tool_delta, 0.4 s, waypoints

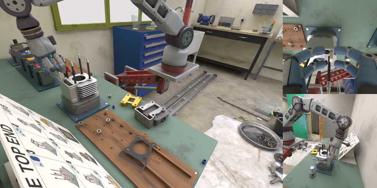R -329 264 544, 15 97 17, -79 2 62, 18, tips 19 -17 131, 18 17 131, -18 17 131, -18 -17 131. Camera 445, 4 53 85, 100 -7 0

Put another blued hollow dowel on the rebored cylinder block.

R514426489493510437501t499500500i500500500m500500500r500500500
